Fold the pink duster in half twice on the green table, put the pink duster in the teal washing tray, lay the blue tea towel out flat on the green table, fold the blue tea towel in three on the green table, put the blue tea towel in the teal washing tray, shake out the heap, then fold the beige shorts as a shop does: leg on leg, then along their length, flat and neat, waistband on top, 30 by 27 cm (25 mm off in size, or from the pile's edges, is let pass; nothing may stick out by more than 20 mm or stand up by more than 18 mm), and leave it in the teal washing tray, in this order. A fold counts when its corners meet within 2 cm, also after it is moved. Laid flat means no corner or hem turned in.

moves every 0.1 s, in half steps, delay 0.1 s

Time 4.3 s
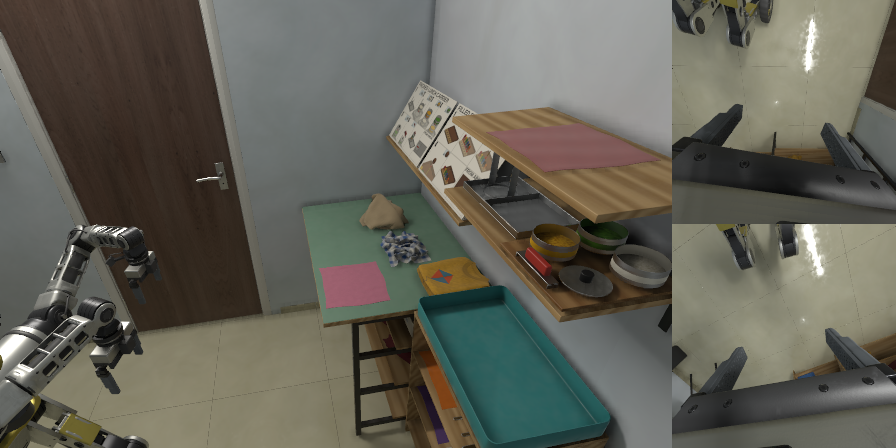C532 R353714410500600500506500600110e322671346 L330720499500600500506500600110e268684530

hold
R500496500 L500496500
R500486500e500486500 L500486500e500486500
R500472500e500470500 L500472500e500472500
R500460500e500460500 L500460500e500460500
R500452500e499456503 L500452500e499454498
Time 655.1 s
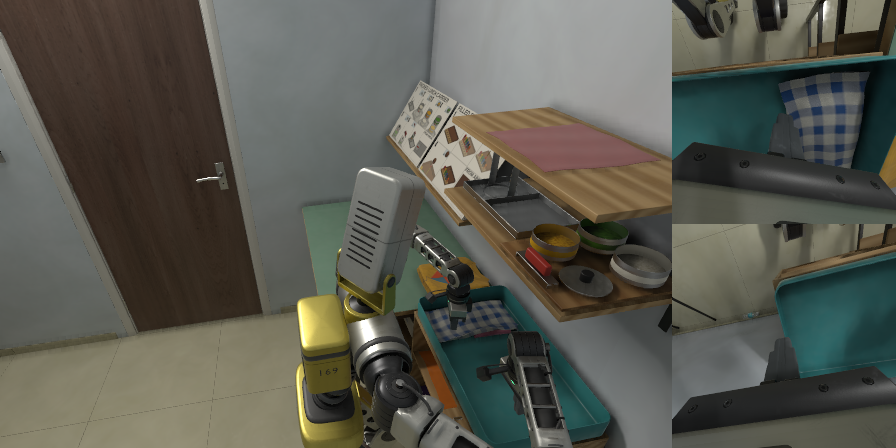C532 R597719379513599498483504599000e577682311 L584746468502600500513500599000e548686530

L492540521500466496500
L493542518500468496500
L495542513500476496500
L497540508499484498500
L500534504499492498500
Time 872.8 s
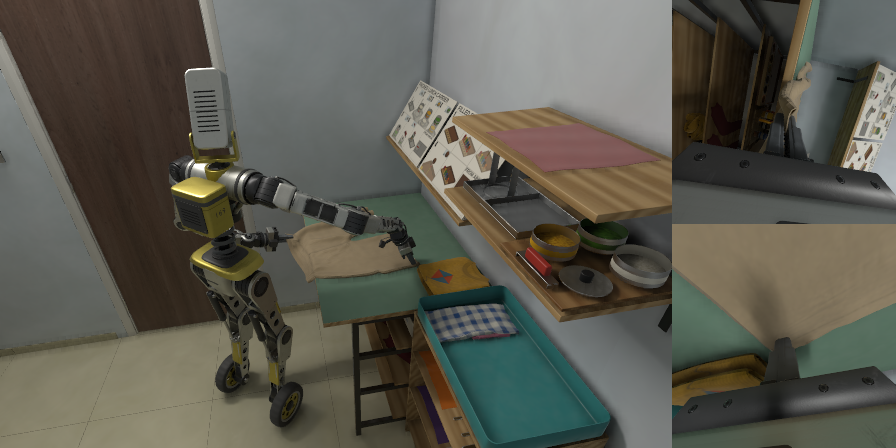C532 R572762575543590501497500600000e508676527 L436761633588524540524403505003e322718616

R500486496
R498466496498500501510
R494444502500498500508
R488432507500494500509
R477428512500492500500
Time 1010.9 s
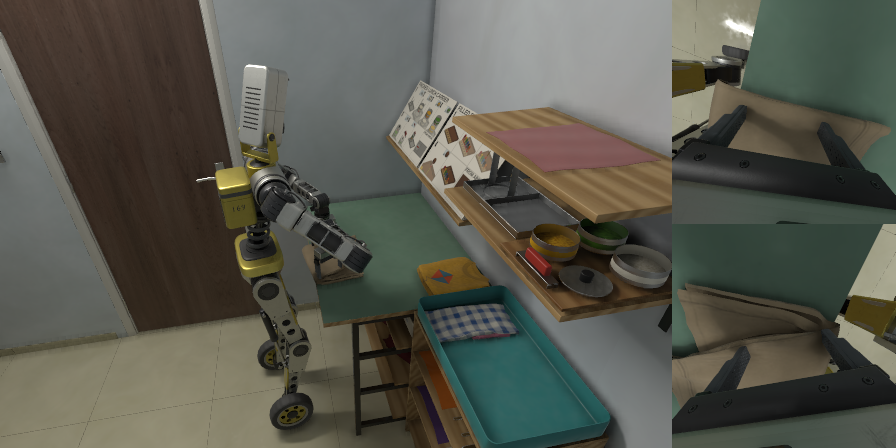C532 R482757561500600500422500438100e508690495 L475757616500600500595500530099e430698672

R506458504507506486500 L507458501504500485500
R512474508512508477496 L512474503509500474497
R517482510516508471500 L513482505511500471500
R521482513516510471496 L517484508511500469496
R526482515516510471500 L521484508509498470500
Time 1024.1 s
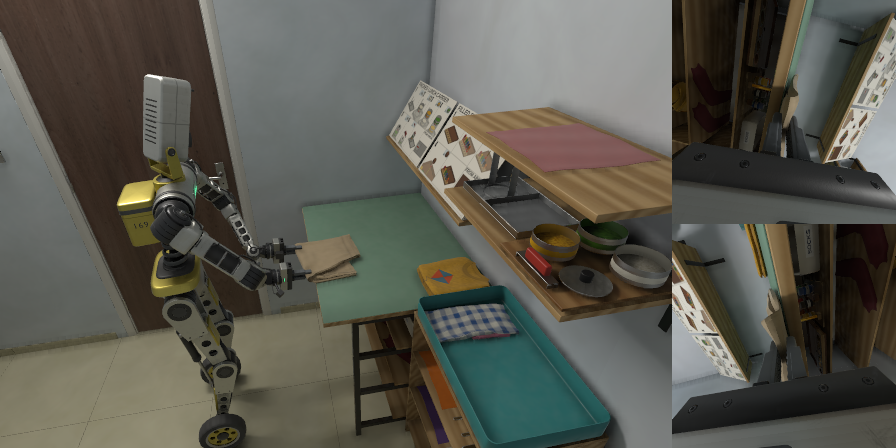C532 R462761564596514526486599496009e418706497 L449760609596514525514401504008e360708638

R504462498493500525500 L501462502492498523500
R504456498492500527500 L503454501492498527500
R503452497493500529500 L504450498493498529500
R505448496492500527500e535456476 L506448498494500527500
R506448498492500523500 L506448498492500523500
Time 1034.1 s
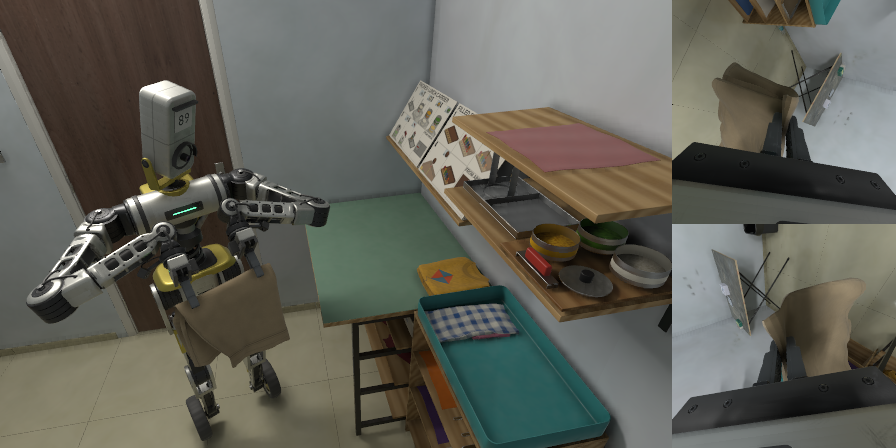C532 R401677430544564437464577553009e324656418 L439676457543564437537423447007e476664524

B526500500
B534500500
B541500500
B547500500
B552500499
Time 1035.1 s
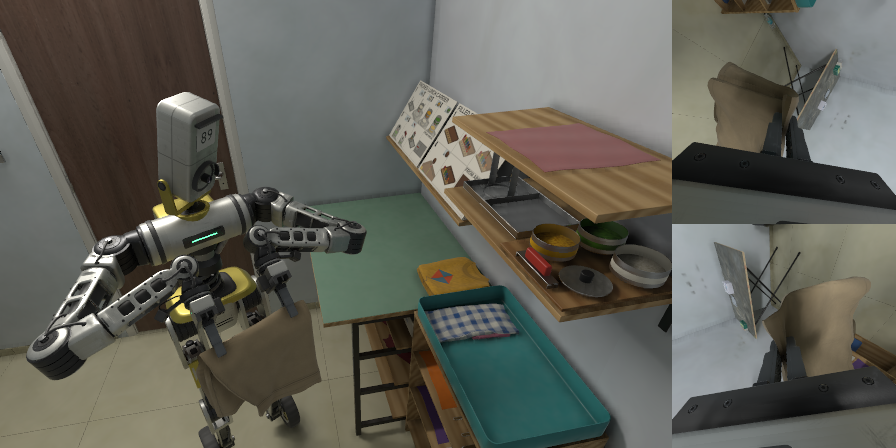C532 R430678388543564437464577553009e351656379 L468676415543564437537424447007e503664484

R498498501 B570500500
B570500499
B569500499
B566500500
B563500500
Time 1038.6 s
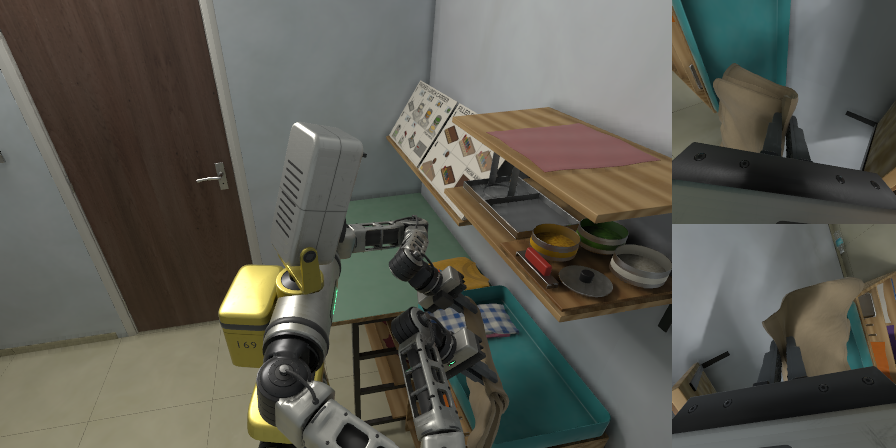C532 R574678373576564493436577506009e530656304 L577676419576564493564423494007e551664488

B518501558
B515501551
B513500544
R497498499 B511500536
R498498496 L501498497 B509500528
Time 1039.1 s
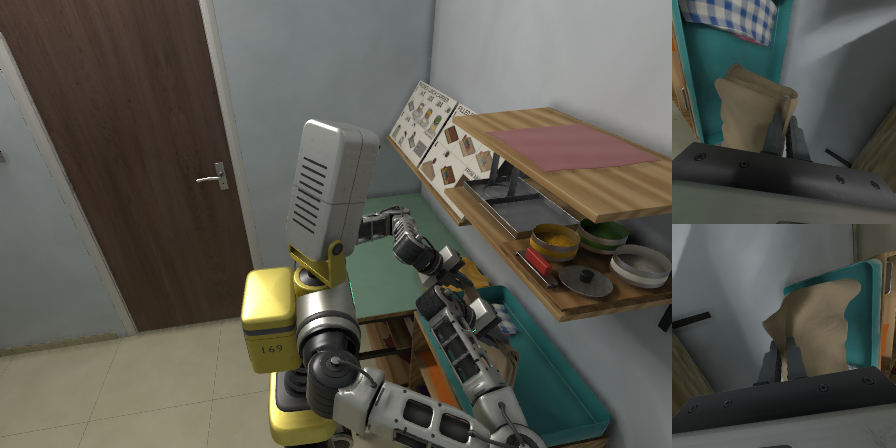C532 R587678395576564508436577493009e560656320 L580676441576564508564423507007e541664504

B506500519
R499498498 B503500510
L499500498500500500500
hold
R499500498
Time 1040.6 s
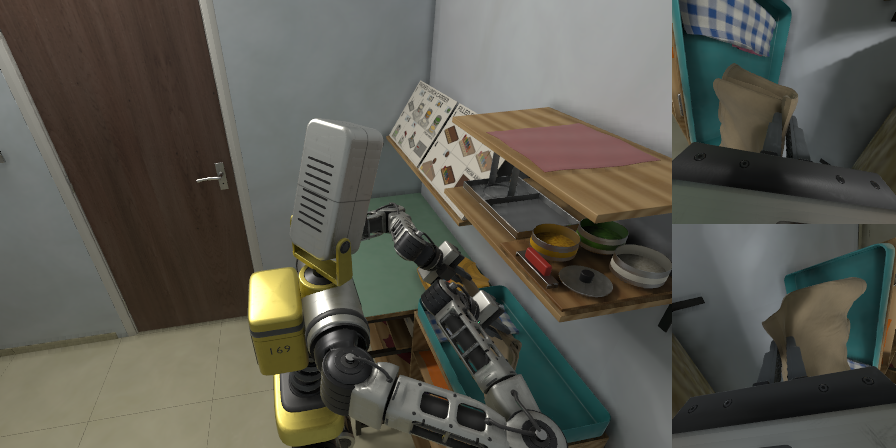C532 R589677400576564512437577490009e567656326 L581677446576564512563423510007e537664508

hold
hold
hold
hold
hold
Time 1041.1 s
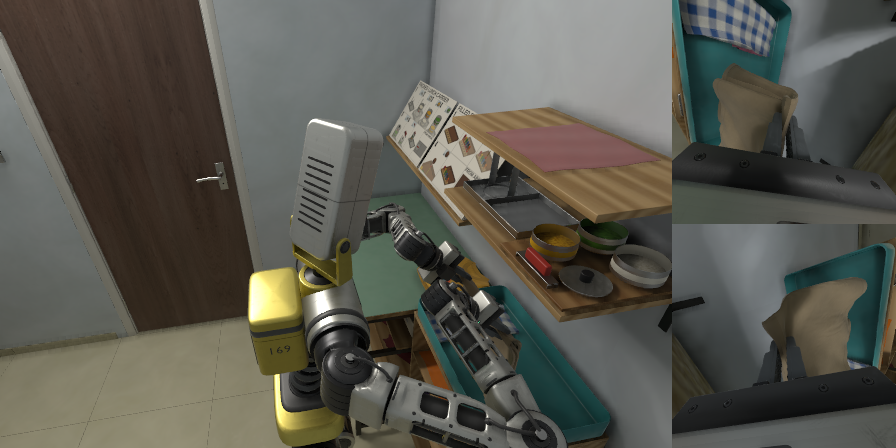C532 R589677400576564512437577490009e567656326 L581677446576564512563423510007e537664508

hold
hold
R507506501 L507506501
R514514503501500497500 L514514503501500497500e494496511
R524522505500500496500 L520522506500500496500e490488513
R528526505500500496500 L525526507500500496500e489496516
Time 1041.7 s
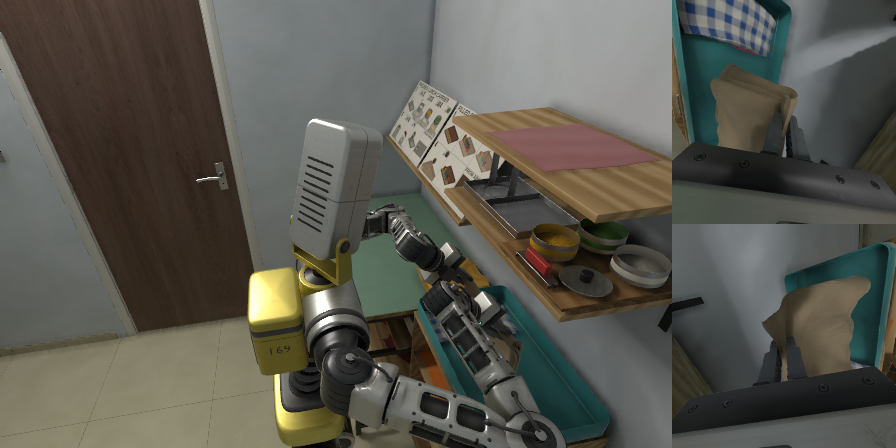C532 R591679401576564512437577490009e567657325 L583678447576564512563423510007e537663509

R533528505502498495500 L532528508500498496500
R535528506501498493500 L536528508501498493500
R540526507499500494500 L538528507501500493500
R541524508500500496500 L538526507500500496500
R541522508500500496500 L539522509500500496500
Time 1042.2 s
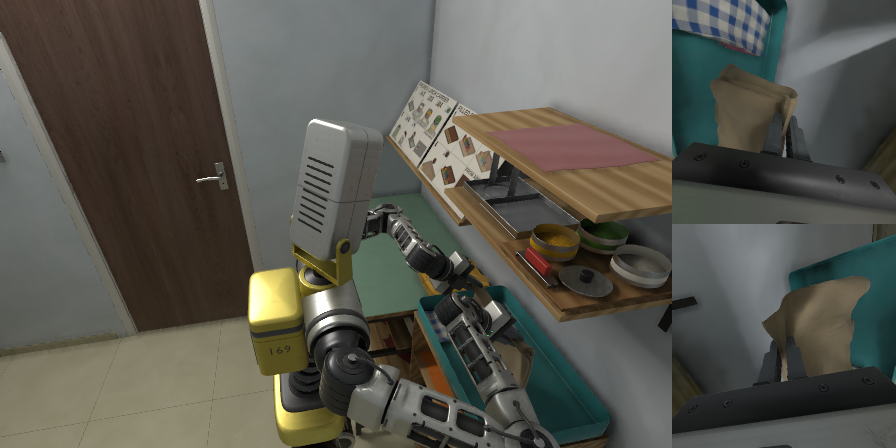C532 R600687402579560513441580490009e566661324 L592686448579560513559420509007e535665511

R542522506 L541520508
R543520508501498497500 L543520508e497520497
R544518507 L544518507499500498500e499516494
R546516506501500497500 L544516507
R544516507 L545514509500500496500
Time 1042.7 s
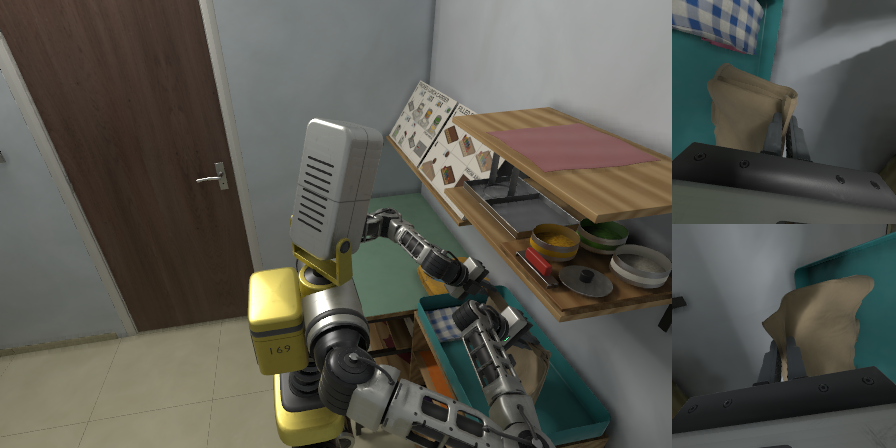C532 R612693404580558514443582490009e566664325 L603692450580558513557419509007e534669510

R545514509501500497500 L545514509
R545512509 L545514509
R546512506499500498500 L547512508
R547510508 L547510508501498497500
R547510508 L547510508
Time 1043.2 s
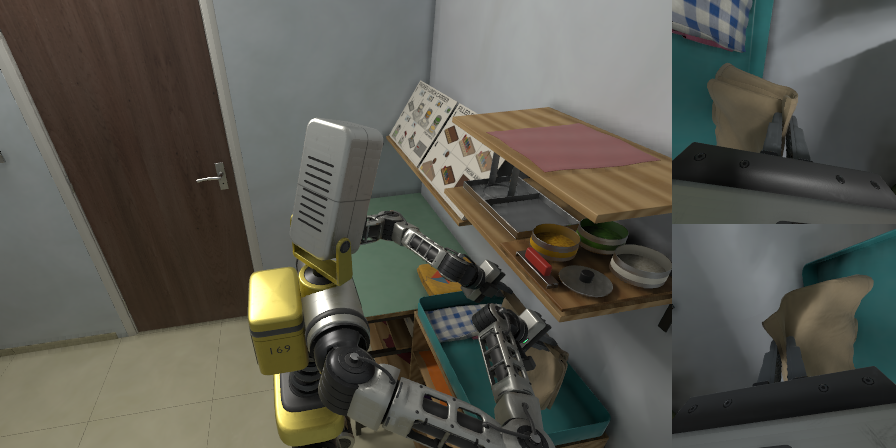C532 R624697406581557514444582491009e567666328 L616696453581557513556418509007e536670508

R547508508e507494517 L545510509499500498500
R547508508 L546508506
R547506508 L547506508
R543504508 L543504508
R535502506501500497500 L535502506
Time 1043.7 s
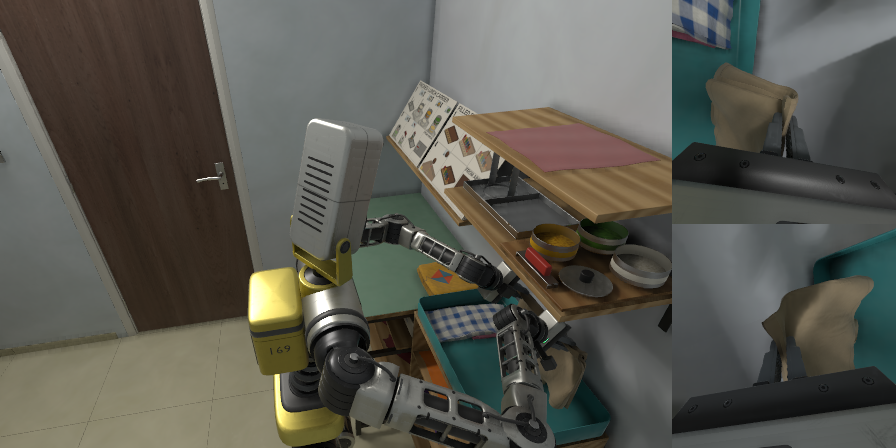C532 R638700409581557513444582490009e568665333 L629699455582556514555417509007e539671504

R528500505 L528500505
R521500504 L520498502
R512498502 L510498502
L503498501
hold
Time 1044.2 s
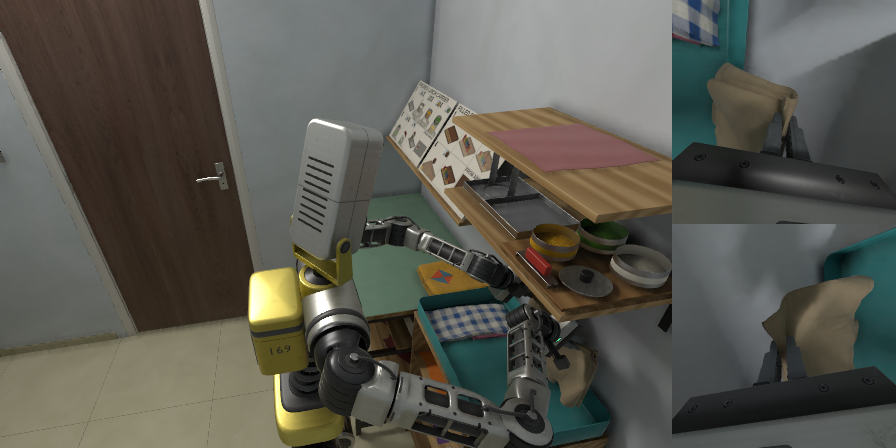C532 R645701410582556514445583491009e569666337 L636700456582556514555417509007e541670501

hold
hold
hold
hold
R499498498 L497498499
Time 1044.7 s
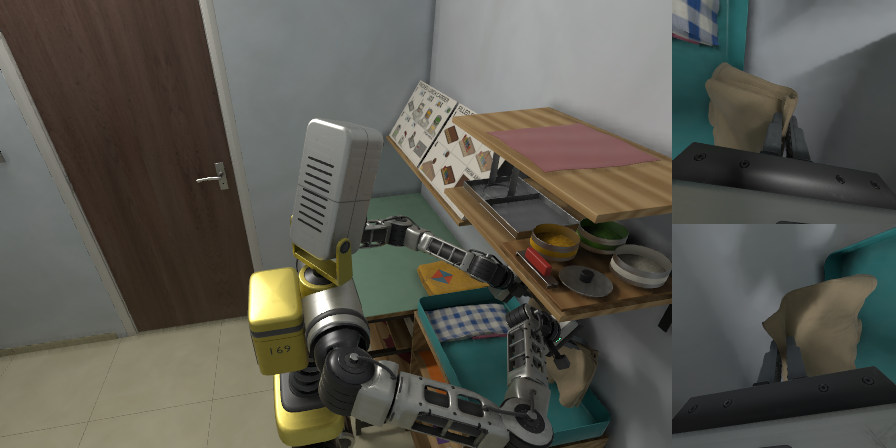C532 R644700410582556514445583491009e569666337 L636700456582556514555417509007e541670501

hold
hold
L500500500
hold
hold
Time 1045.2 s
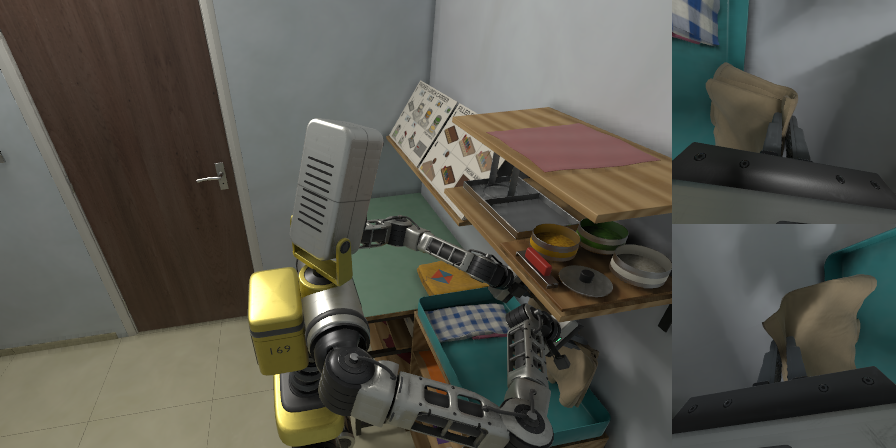C532 R644700410582556514445583491009e569666337 L636700456582556514555417509007e541671501

hold
hold
hold
hold
R460514493 L460514493e486504519
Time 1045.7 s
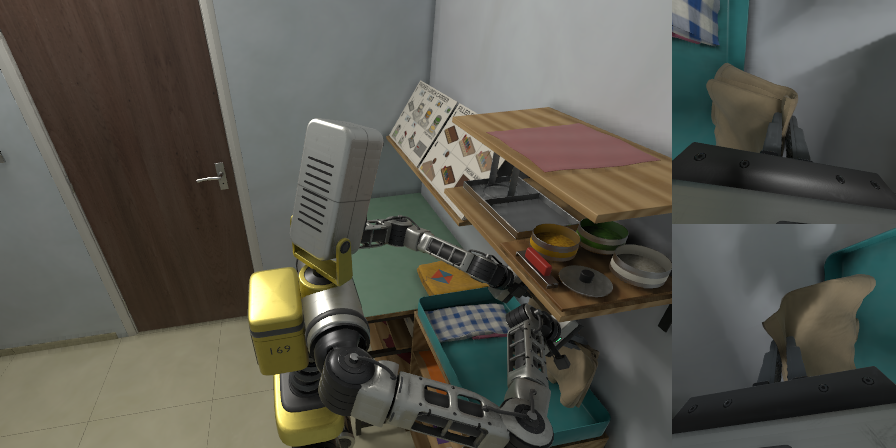C532 R644700410582556514445583491009e569666337 L636700456582556514555417509007e541671501

R425530487 L425528489
R429538487499500503500 L428538490501500502500
R453540492500500504500 L452542495500500504500
R476544495500500504500 L475544498
R488540497500500504500e496512502 L488538498499498503500
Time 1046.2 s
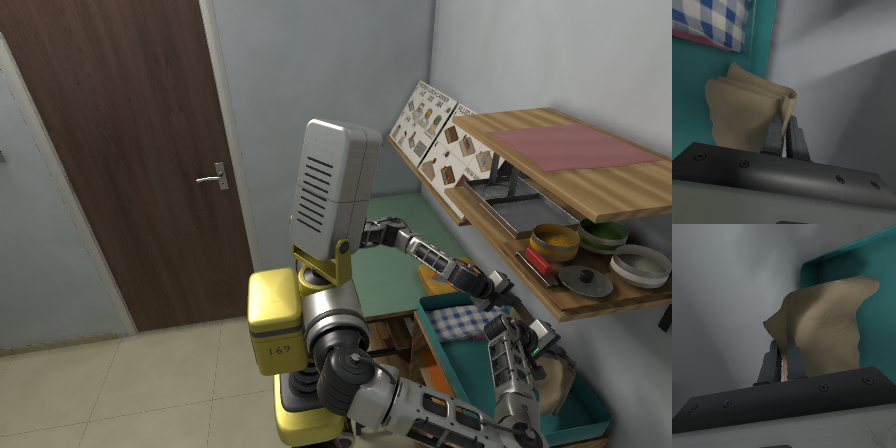C532 R631708407581557514444582491009e566670331 L622707454581557513556418509007e536674505

R495528498e500504504 L495528498499498503500
R497522499498500501500 L498520501
R498516501 L498516501
R498508501 L498510501500500500500
R500502500
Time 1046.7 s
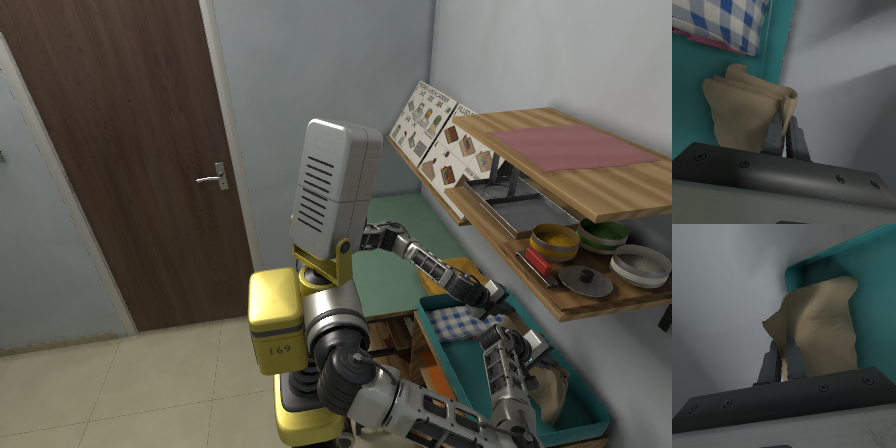C532 R629716407580559513442581490009e566673331 L620715453580559513558419509007e535678505

hold
hold
hold
hold
hold
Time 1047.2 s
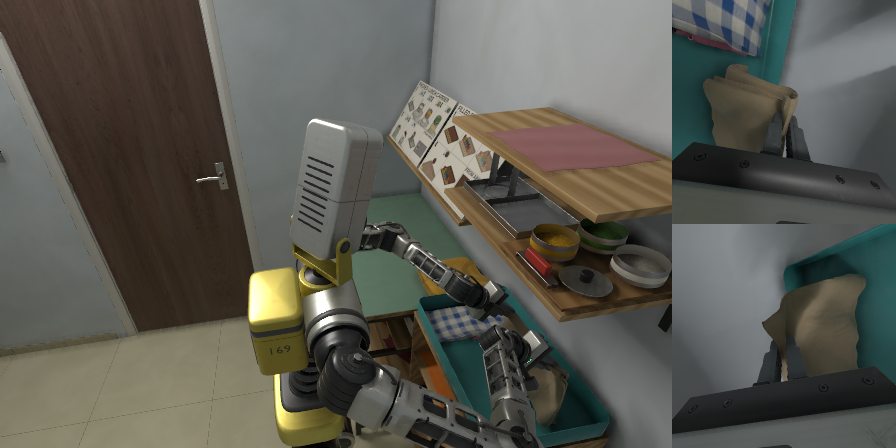C532 R629716407580559513442581490009e566673331 L620716453580559513558419509007e535678505

hold
hold
hold
hold
hold
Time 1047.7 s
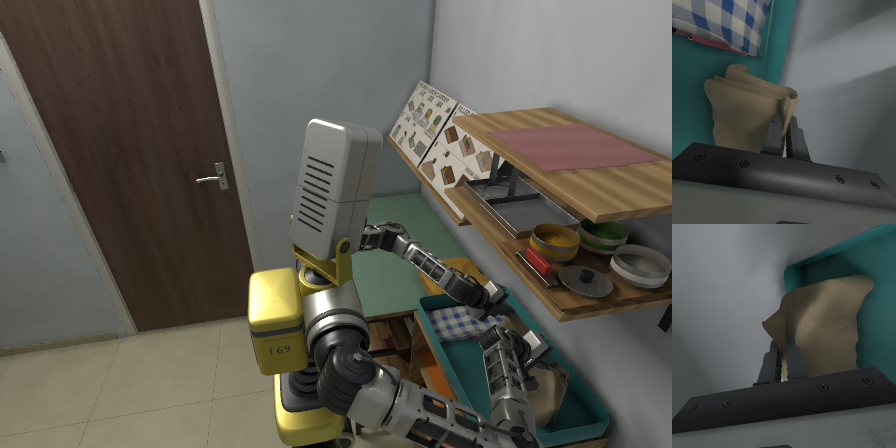C532 R629716407580559513442581490009e566673331 L620715453580559513558419509007e535678505

hold
hold
hold
hold
hold
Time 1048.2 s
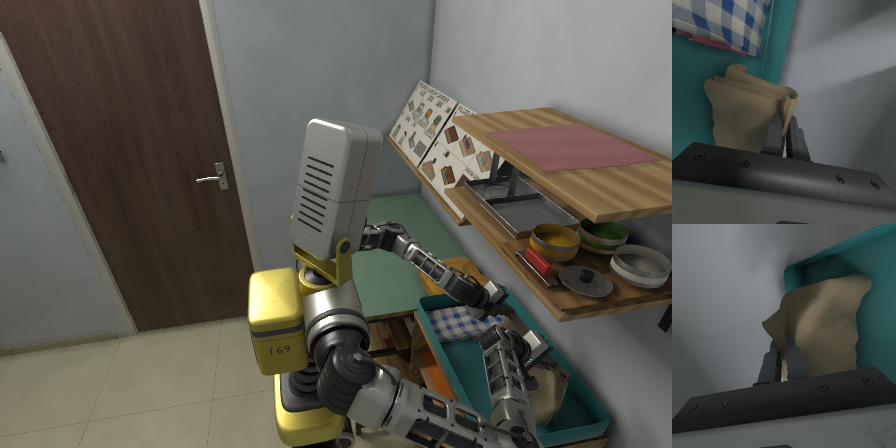C532 R629716407580559513442581490009e566673331 L620715453580559513558419509007e535678505

hold
hold
hold
hold
hold
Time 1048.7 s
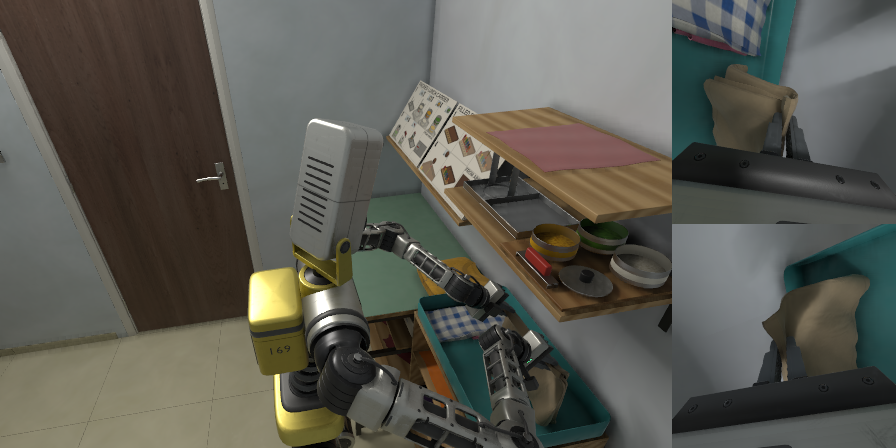C532 R629716407580559513442581490009e566673331 L620715453580559513558419509007e535678505

hold
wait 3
R441520489501500493500 L441520491500500491500
R389540481503500486500 L388542483503500486500
R396550482 L397552484
R439552490500502500500 L439550490500500500500e477526503
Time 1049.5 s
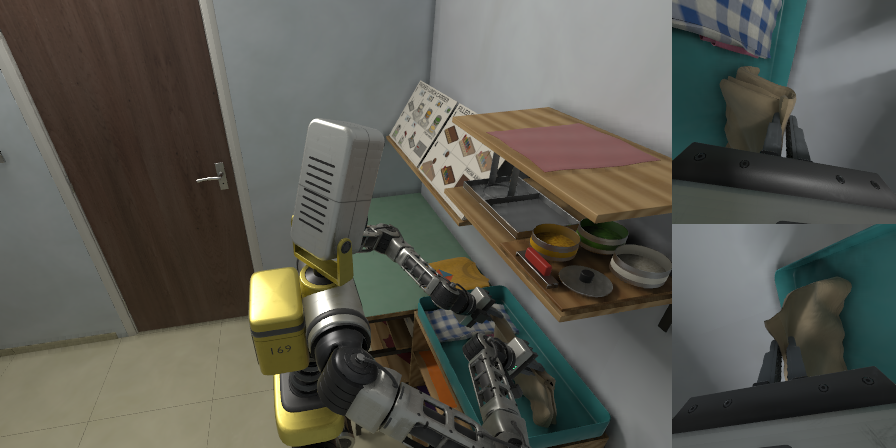C532 R617721405583555514446584491009e562678327 L608720451583555514554416508007e530683508

R472552495498502510500 L472548495498500510500e491510500
R486540497497500514500 L487538499497498514500
R493526499497500512500 L493526499497498512500
R497518499499500507500 L496516500499500507500
R497508499500500504500 L498508501
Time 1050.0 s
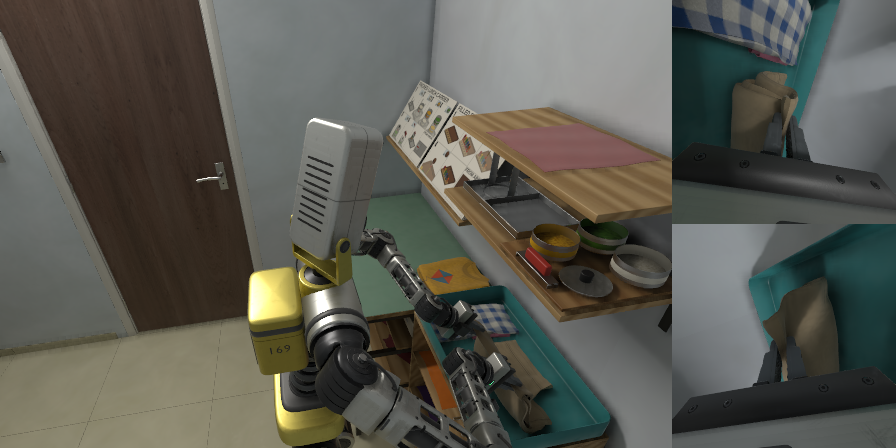C532 R608732404579560513441580490009e559683326 L599731450579560513560420510007e527687507

hold
hold
hold
R498508501499500503500 L498506501499500503500
R496516500498500505500 L496516500498500505500
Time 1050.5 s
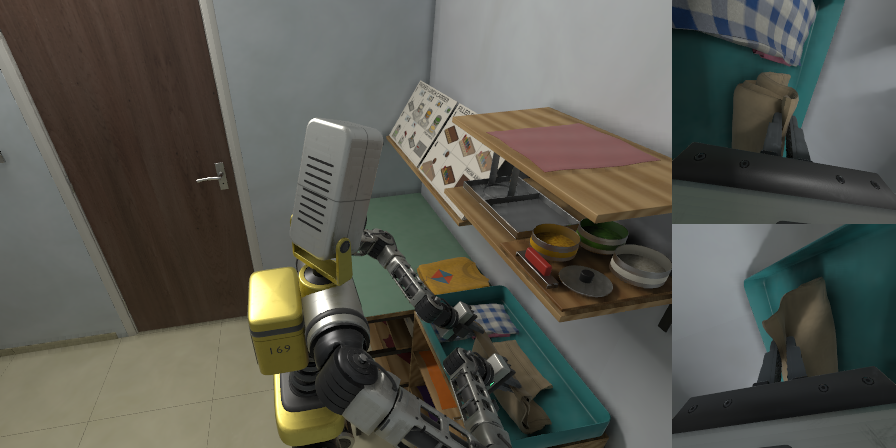C532 R608733404578562513439579490009e559683326 L599732450578561513561421510007e526687507

R490524498499500507500 L491524500498500510500
R488530497498500512500e501500502 L488530497498500512500
R488534497497500512500 L488532497498500512500
R488532498498500512500 L487534499498498512500
R484532498498500510500 L485532500498498510500
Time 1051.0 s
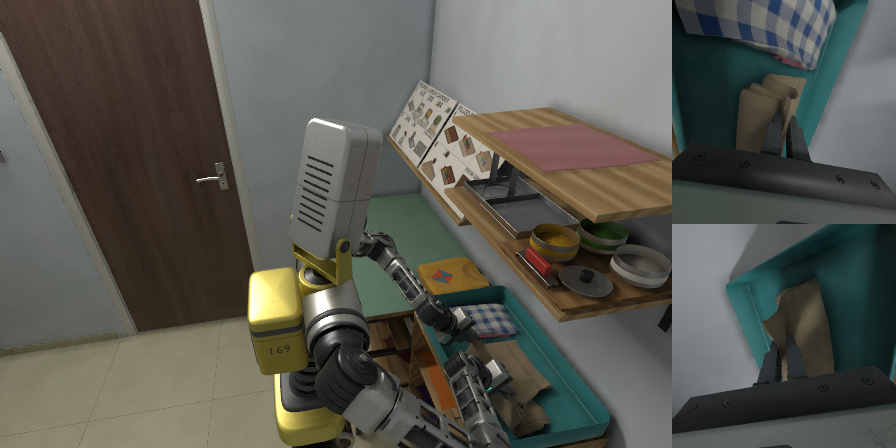C532 R605741403572569512432573489009e559684327 L596740449572569512568427511007e526688507

R486530497499500507500 L483530496497500508500
R488524497499500507500 L488522498498500505500
R490516498 L493514499500500504500
hold
L498502501
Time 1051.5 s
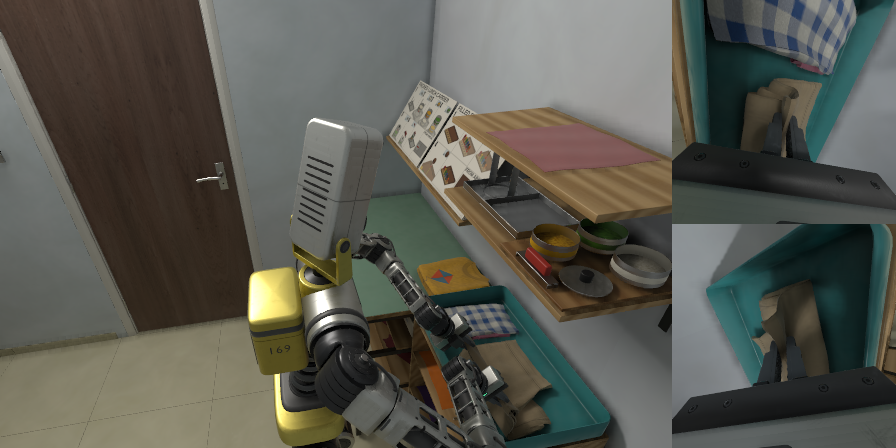C532 R602747403568573511428568488009e558686328 L593746449567573511572432512007e525690506

hold
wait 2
R509492500 L507492501499500498500
R517482504501500497500 L517482504500500496500
R526474504502500495500 L526474504500500496500
R530470504501500493500 L530470504502500495500
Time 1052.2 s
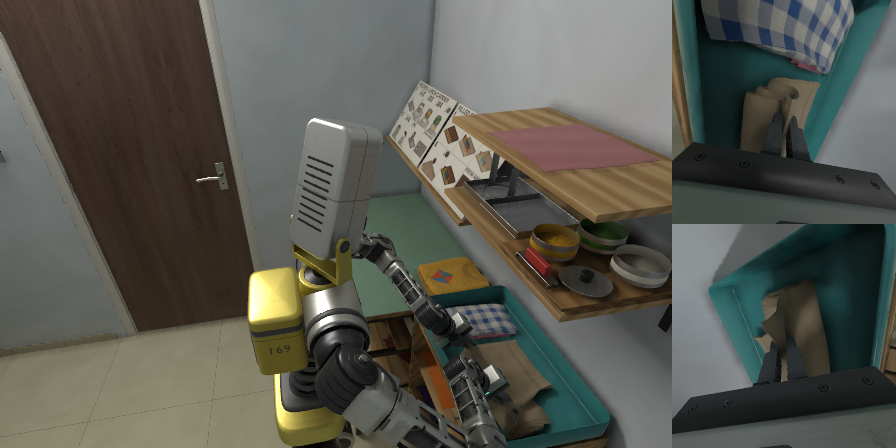C532 R603745403568572511429569488009e558686328 L595744449569572511571430512007e525690506

R535466505501500493500 L533466505501500493500
R537464506500500491500 L535464506501500493500
R540464507500500491500 L541464508501498493500e517480499
R540466507501500493500 L540466507501498493500e519480498
R540466507500500496500e514478507 L540468507499500494500
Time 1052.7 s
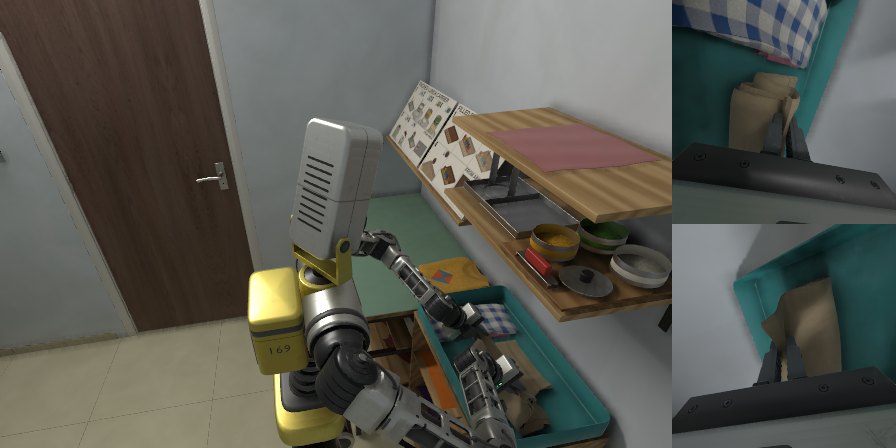C532 R613736404573567512434574489009e561682329 L604735451573567512567426511007e529686506

R540468507500500496500e513480510 L540468507500500496500
R543468508500500496500e511482510 L541468508500500496500
R542472506500500496500e510484509 L543470508500500496500
R544472507502500495500e511484510 L544472507500500496500
R544474507500500496500 L543474508500500496500
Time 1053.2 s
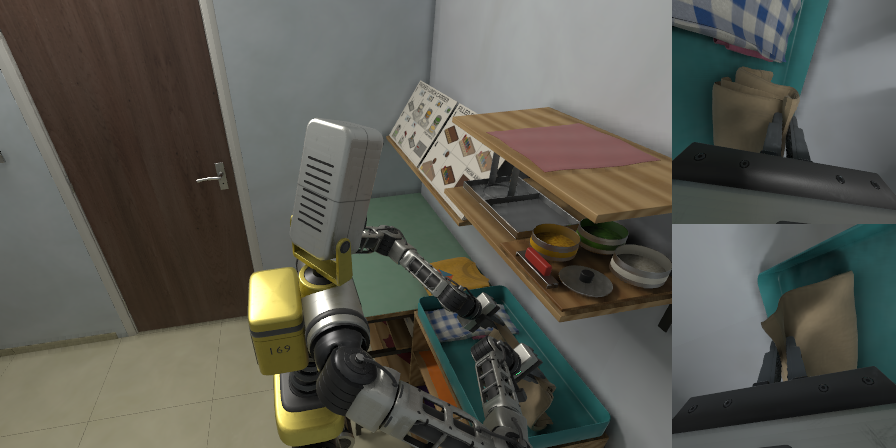C532 R624727406576564512437577490009e564677331 L616727453576564512563423510007e533681504

R540476507 L540478507500500496500
R533482505501500497500 L535482506
R528488503 L527486506
R520490502 L519490505501500497500
R510494502499500498500 L510494502
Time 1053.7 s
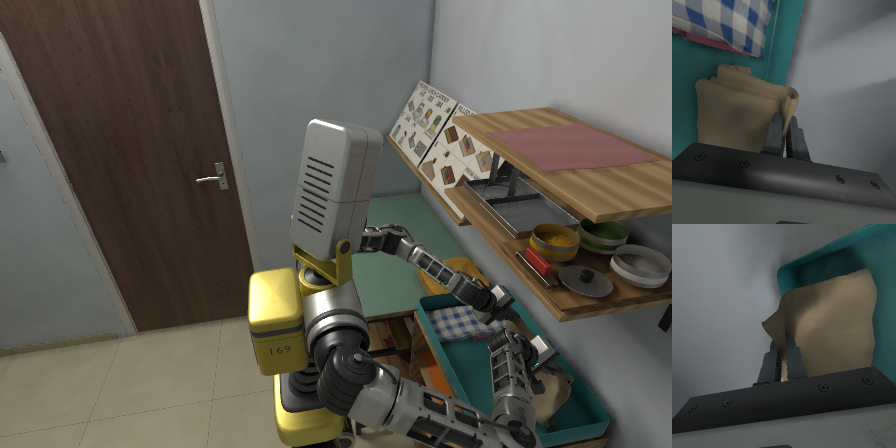C532 R635722408577562513439579490009e566674335 L626721454577562513561422510007e537679502

hold
R499500498
L500500500
hold
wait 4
R504494500 L503494501
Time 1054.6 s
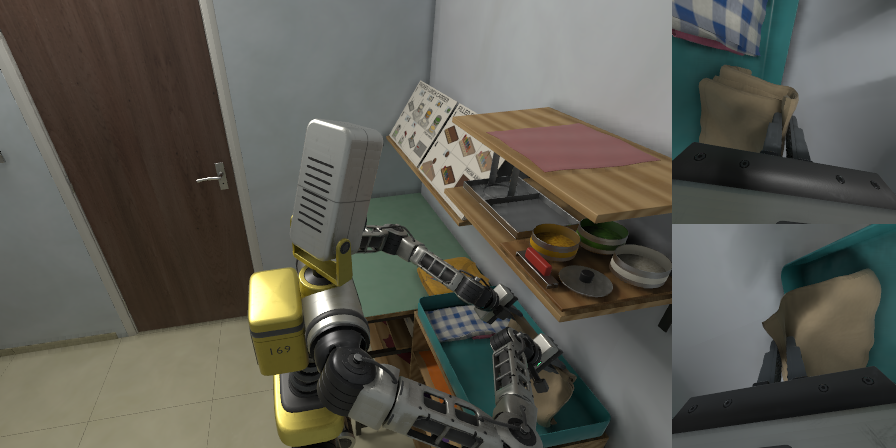C532 R636721408578561513439579490009e567674335 L627721454578561513561421510007e537678501

R507490501 L505490502
R509484500499500498500 L510484502
R509480500 L510480502499500498500
R509476500501500497500 L509476500500500496500
R507476501500500496500 L505476502
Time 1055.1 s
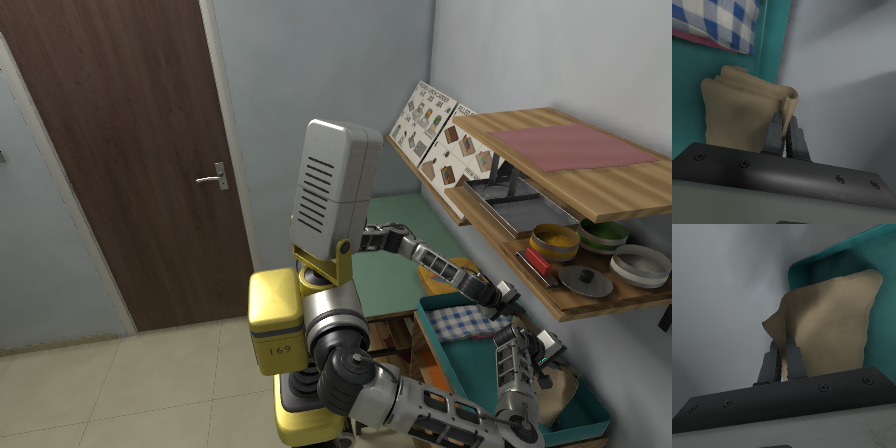C532 R638718409578561513440579490009e567673336 L629717455578561512560421510007e538677501

R502482499 L500480500501498497500
R496488500501500497500 L496488502500498496500
R493496499 L496496500
R493502499 L493502499
L496504500500500500500
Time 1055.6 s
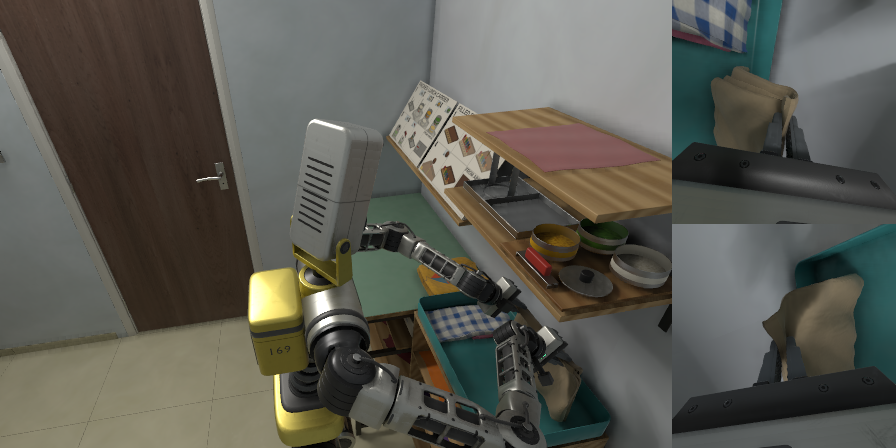C532 R638714409580559513442581491009e567672335 L629714455580559513558419510007e538676502

L498502501
hold
hold
hold
R500500500
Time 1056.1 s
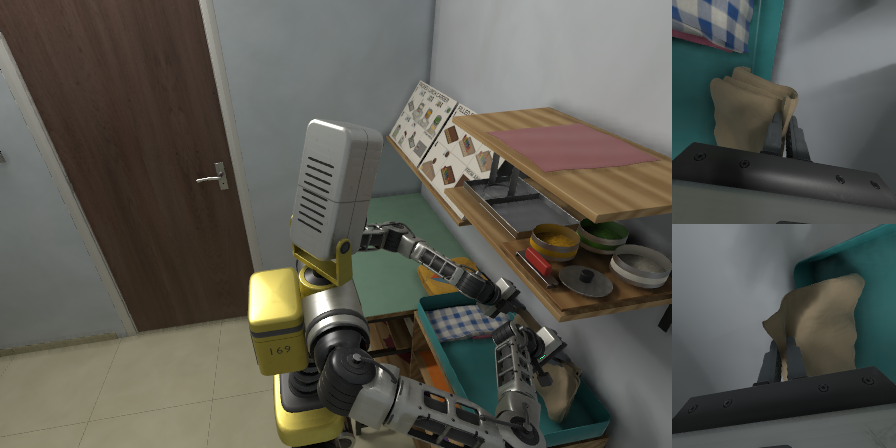C532 R637715408580559513442581491009e567672335 L628714455580559513558419510007e538676502

hold
hold
hold
hold
hold
R497504499 L497502499
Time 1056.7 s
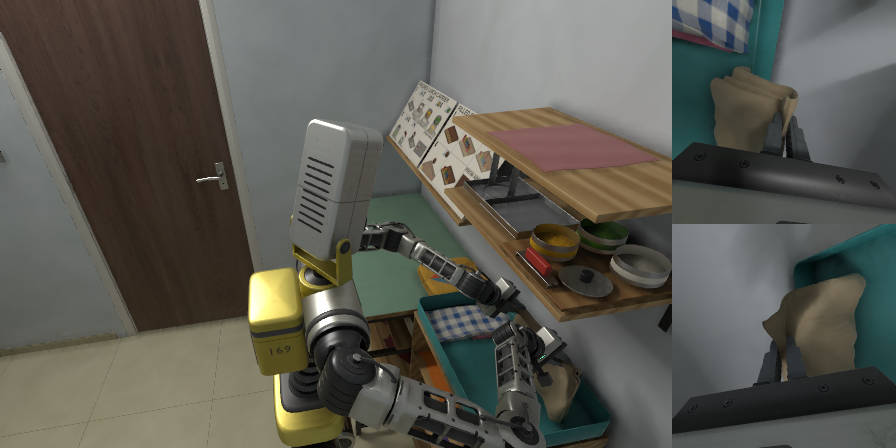C532 R637715409580559513442581491009e567672335 L628714455580559513558419510007e538676502

R486510497499500498500 L486510497
R441526489500500491500 L440528491501500493500
R396542482503500486500e471538458 L397542484503500486500e456538530
R405550482e473536468 L404550485
R441552489500500500500 L441552491500500500500
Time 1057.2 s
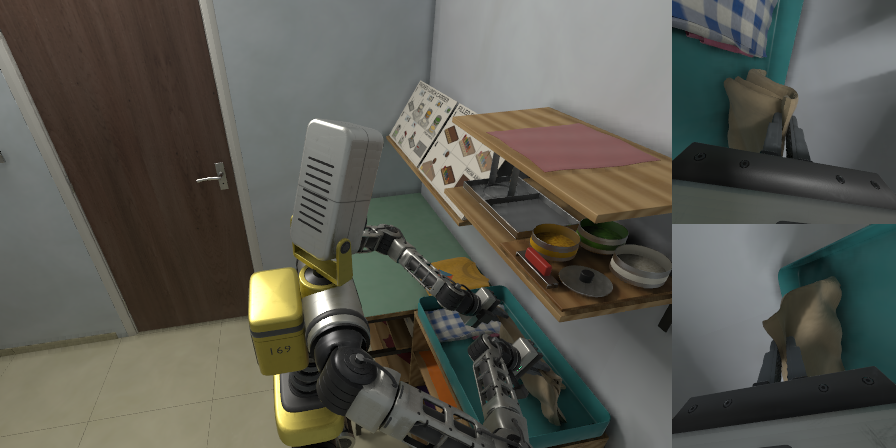C532 R622722406583554514447584491009e564677330 L613721452583554513553416509007e532681506

R472550495498500510500 L472550495498500510500
R486540497496500515500 L484538498497500514500
R488528498497500512500 L488526498498500512500
R490520498499500507500 L491520500499498507500
R495510498500500504500 L496510500
